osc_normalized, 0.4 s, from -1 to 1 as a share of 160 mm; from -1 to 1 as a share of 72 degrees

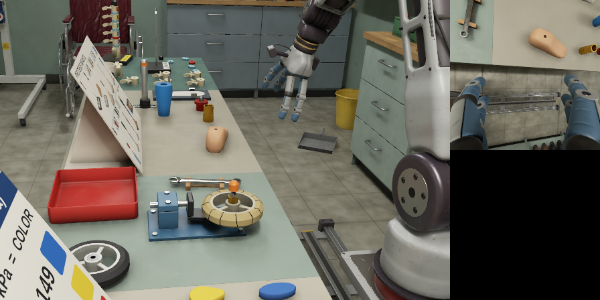R 427 -562 168, 27 -21 -94, 7 -97 24, 126, tips 18 -74 147, 18 74 147, -18 74 147, -18 -74 147. Camera 805 630 551, -18 -90 -39, -98 18 4

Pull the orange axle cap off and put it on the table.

[0.063, 0.022, 0.012, -0.007, 0.014, 0.041, -0.90, 0.000, 0.044, 0.000, 0.000, -0.044, 0.000, 0.000, -0.044, 0.000, 0.000, 0.044, 0.000]
